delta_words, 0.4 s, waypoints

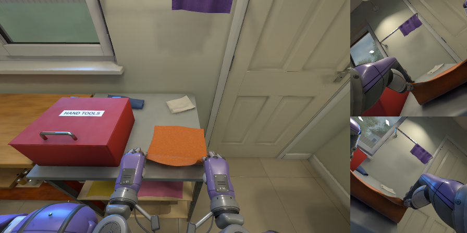R 103 412 234, 1 65 76, 1 -76 65, 0, tips 15 40 125, 22 50 126, 4 51 126, -13 47 122. L -108 411 250, 1 65 76, -1 76 -65, 0, tips 15 -40 125, 20 -53 126, 3 -47 125, -13 -47 121. Base. Head 0 42. Camera 1345, 0 67 74, 100 0 0

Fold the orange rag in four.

R up 4 away 3 tipnear 1t502522491i498487494m500493496r500500500 L up 4 away 3 tipnear 1t503478491i499515494m502506496r500500500 B501500500 E500499
